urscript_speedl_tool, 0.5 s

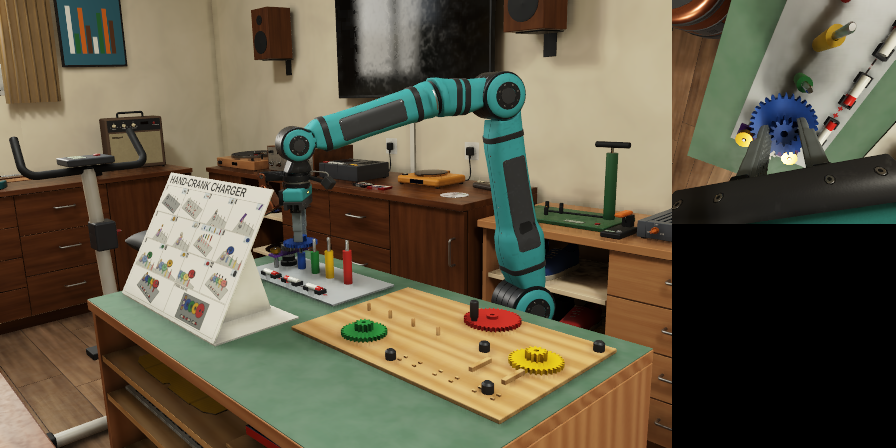R -103 353 1489, 0 100 0, -17 0 -99, 33. Camera 446, -1 22 98, 100 4 0

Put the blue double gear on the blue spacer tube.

speedl(in_tool([0.000, 0.000, 0.021, 0.00, 0.00, 0.00]), a=5)
rq_move(202)
